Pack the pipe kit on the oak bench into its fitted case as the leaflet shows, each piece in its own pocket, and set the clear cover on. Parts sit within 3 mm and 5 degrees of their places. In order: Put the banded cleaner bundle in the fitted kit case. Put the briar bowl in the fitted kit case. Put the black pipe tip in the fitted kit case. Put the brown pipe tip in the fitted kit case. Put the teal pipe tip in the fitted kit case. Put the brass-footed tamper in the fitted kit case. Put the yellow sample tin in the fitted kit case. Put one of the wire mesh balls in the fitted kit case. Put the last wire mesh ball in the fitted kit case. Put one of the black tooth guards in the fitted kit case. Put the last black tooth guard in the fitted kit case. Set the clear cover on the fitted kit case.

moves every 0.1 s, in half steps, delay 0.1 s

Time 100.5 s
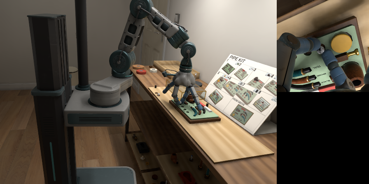C521 R562602494500600500578500563010t500481657i618500643m500510657r382500644e505494508

Rt500501500m500498499
Rt500501500m500501500
Rt500498500m500502500
Rt500496500m500504500
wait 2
Rt500497501
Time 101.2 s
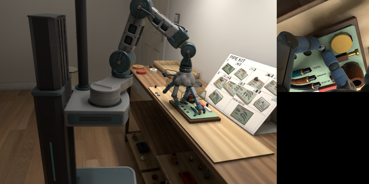C521 R562602494500600500578500563014t500479657i618500643m500512657r382500644e505494508

Rm500502501
Rm500502501
Rt500497501m500503501
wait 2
R496484506
R489468516501498497500t500494500i501500499m500510501r499500499
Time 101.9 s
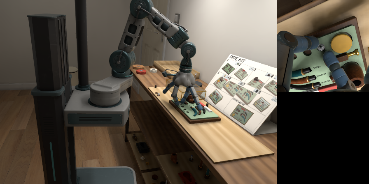C521 R562601494500600500578500562019t500477658i618500643m500514657r382500644e505494508

R472472545507490482500t500499500i504500497m500507500r496500497
R451490572513484466500t500503500i505500496r495500496
R441498588513480461500t500505500i505500496r496500496
R442498591509478467500r497500497
